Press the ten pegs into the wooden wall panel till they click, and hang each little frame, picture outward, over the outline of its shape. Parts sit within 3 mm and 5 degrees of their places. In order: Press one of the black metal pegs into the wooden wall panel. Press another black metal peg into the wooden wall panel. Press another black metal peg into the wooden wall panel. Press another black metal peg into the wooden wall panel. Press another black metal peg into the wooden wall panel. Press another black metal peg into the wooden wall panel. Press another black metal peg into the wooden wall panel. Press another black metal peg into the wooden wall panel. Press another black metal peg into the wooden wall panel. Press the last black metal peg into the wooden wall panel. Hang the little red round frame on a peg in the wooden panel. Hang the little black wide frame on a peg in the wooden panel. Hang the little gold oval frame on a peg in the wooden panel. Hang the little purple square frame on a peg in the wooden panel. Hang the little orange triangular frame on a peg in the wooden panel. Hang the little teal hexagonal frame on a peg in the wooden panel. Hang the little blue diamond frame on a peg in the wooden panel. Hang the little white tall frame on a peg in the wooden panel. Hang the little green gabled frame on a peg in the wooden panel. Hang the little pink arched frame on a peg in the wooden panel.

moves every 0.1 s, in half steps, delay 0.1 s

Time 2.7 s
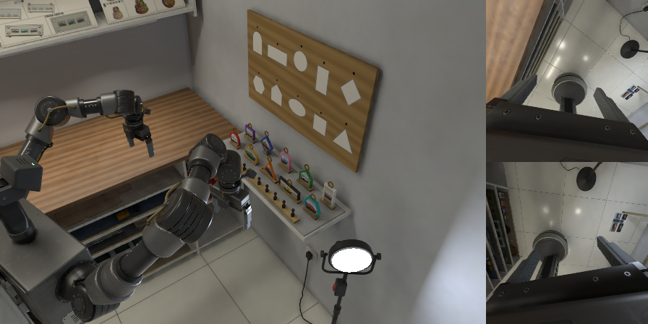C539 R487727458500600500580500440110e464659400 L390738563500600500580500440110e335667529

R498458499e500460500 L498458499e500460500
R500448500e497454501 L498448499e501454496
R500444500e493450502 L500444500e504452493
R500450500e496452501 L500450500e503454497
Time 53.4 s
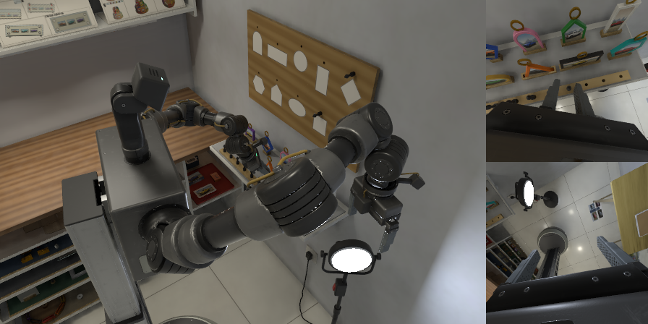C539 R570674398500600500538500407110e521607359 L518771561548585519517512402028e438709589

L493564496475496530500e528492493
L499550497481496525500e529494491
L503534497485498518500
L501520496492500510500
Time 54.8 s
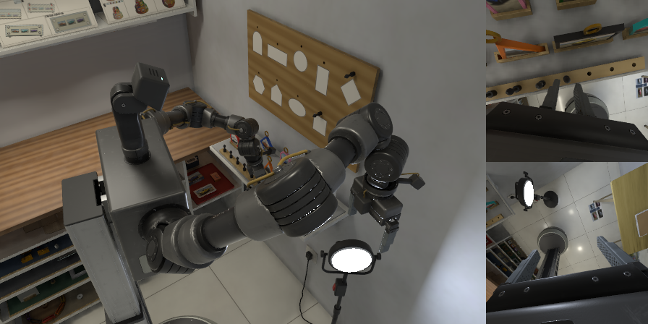C539 R570674398500600500538500407110e521607359 L519788560530595506518500402024e445712585

L515542505
L508524501
L502508501
hold
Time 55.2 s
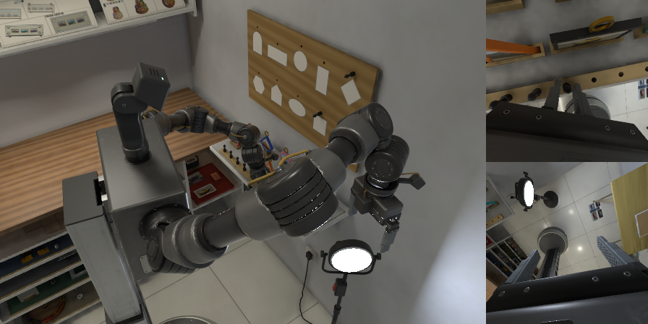C539 R570674398500600500538500407110e521607359 L521794561530595506518500402024e446715583

L498500499498500499476
hold
L499500502500500500500
hold
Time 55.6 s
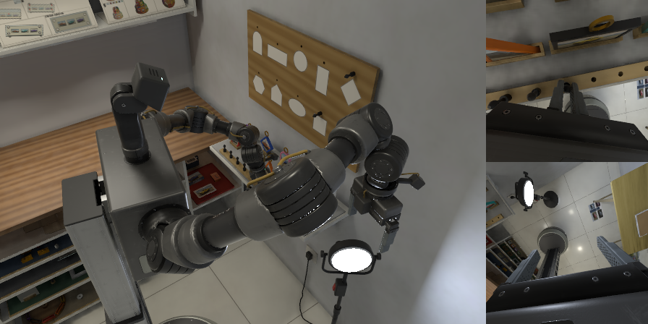C539 R570674398500600500538500407110e521607359 L521794561531595505518500402013e445715584

L500500500
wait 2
L500474500
L500444500501500498500
L504412501505500491500
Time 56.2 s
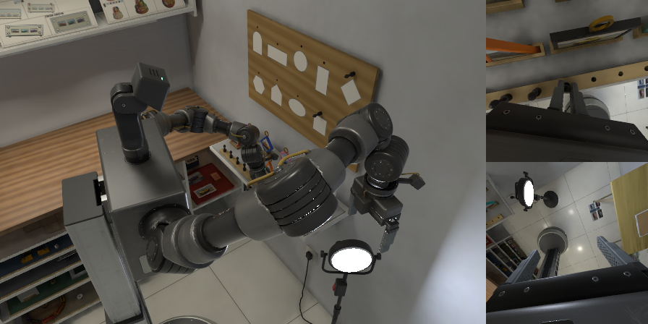C539 R570674398500600500538500407110e521607359 L521790561531595506518500402013e445712585

L506396502512500483500
L509388503517500474500e493444525
L513390506521500469500e493436527
L516390508522500467500e499432523
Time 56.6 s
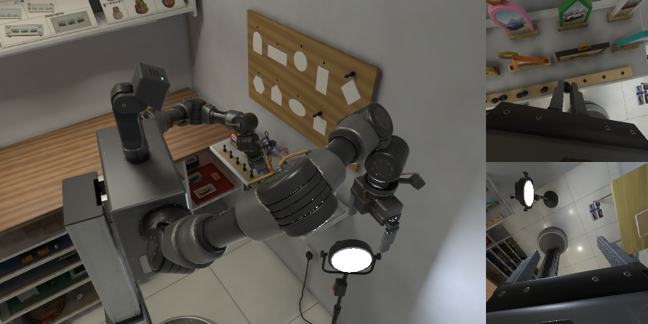C539 R570674398500600500538500407110e521607359 L522769562544589514518507402013e444702590

L521390507522500467500e505434516
L525388507519500469500e511428510
L529388508519500469500e513428506
L531388508522498467500e520430505
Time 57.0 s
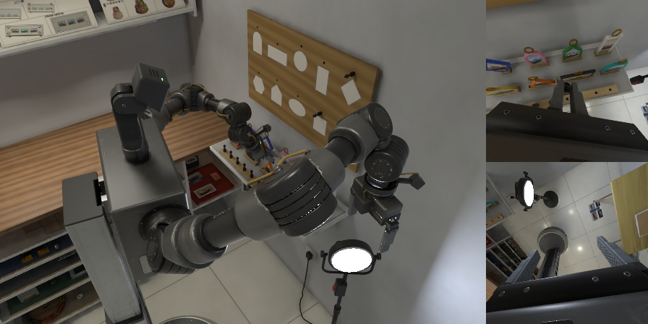C539 R570674398500600500538500407110e521607359 L527747563562574526521517404013e445688593

L533390509522498467500e522428499
L537390510522500467500e516436497
L538388511522500467500
L538388511522500467500
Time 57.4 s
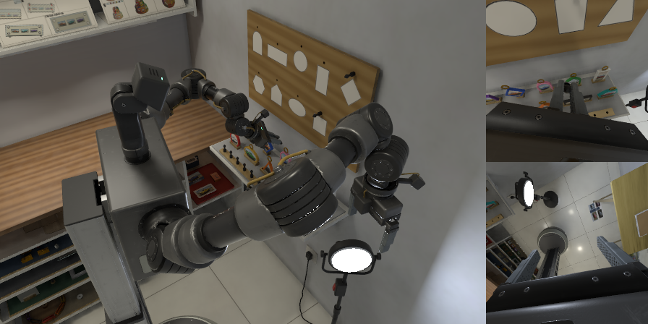C539 R570674398500600500538500407110e521607359 L534721566578550538527527408013e448675593

L537388510522500467500
L535388510522500467500
L533392507522500467500e480488510
L528410505518500472500e468488512
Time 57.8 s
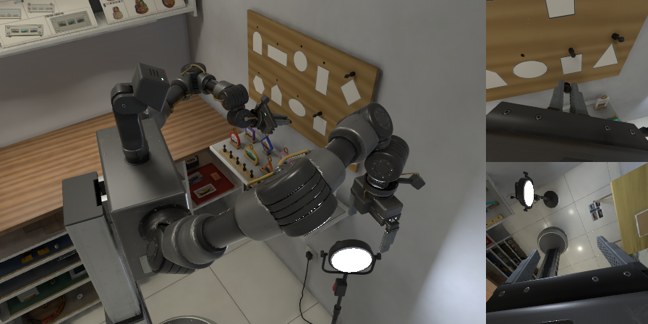C539 R570674398500600500538500407110e521607359 L541702567586528543533533412013e448672593

L520430503513500479500e468480512
L515440501510500482500e471458509
L515442501510502482500e478430503
L515442501510502482500e495404490
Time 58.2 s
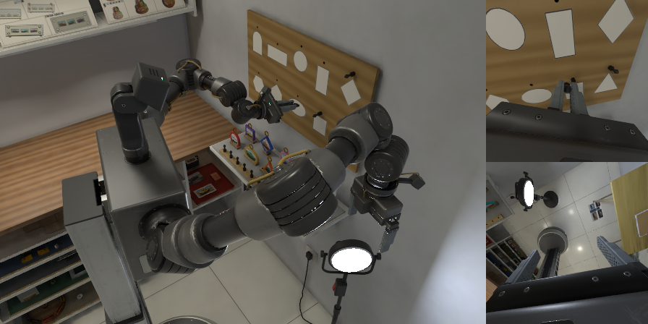C539 R570674398500600500538500407110e521607359 L546688568588511545539536415013e443664594

L516438501512500483500e516386472
L518436504512500483500e533380454
L518434504513500481500e545392443
L521426507514500477500e550440454
